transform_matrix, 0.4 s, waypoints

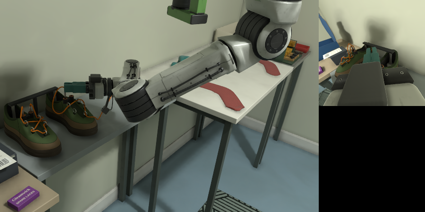R 811 356 150, 38 92 0, 92 -38 0, 5. Camera -203 718 664, 70 -54 -47, -56 -82 10
matrix: 0.002 0.925 0.381 0.811 0.003 -0.381 0.925 0.356 1.000 -0.001 -0.004 0.150; gripper: 0.005

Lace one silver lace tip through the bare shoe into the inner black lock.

matrix: 0.004 0.924 0.383 0.812 0.002 -0.383 0.924 0.356 1.000 -0.003 -0.003 0.147; gripper: 0.000
